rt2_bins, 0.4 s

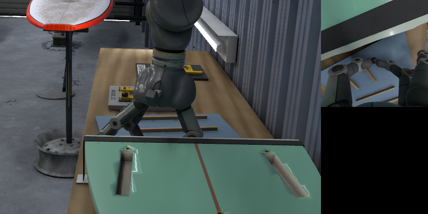R 507 68 19, -5 2 -100, -94 34 5, 8, tips 0 -18 158, 30 118 163, 0 14 160, -30 117 163. Camera 467 -882 414, 4 95 -30, 100 -3 5

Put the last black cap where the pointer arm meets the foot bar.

0 127 133 144 128 128 128 255 128 128 128 128 121 132 128 128 128 128 121 133
